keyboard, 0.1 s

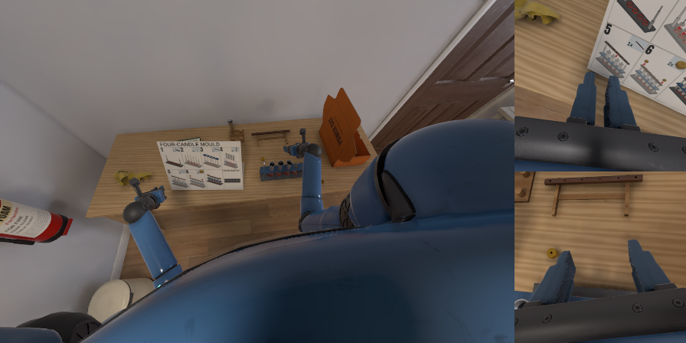R 191 768 591, -22 71 67, 95 0 32, 66. L -449 726 313, -21 71 67, 96 0 30, 16. Base. Camera 1739, 0 87 49, 100 0 0

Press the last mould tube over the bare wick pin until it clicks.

R> a1 w4
